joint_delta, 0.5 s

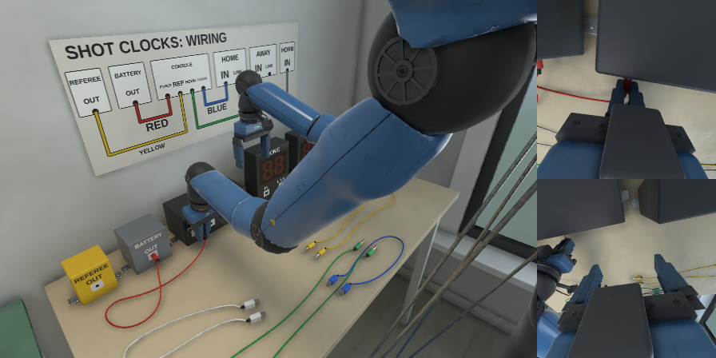R joints -16 43 72 0 -115 16, 636 -60 236, 0 0 -100, 0 -100 0, 94. L joints -8 30 60 -2 -79 8, 652 145 50, 20 0 -98, 0 -100 0, 13. Torso joints 735. Base. Camera -5 495 640, 63 -60 -49, -70 -71 -3

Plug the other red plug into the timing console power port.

R501504488501506499500 L504562392501545497487 B500500500
